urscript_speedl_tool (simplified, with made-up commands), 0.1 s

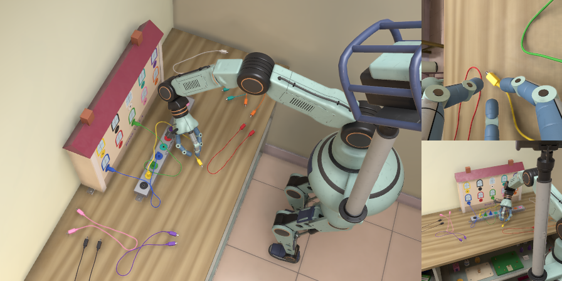R 10 1572 843, 34 74 -58, -36 68 64, 25, tips 0 -21 147, 18 10 147, -18 11 147. Base. Camera 2420, 4 87 49, 100 -4 0

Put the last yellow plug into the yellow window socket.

speedl(in_tool([-0.003, 0.004, 0.080, 0.01, -0.06, -0.02]), a=5)
rq_move(209)
set_thumb([0.000, 0.000, 0.000])
set_index([0.000, 0.000, 0.000])
set_middle([0.000, 0.000, 0.000])
set_base([0.000, 0.000, 0.00])
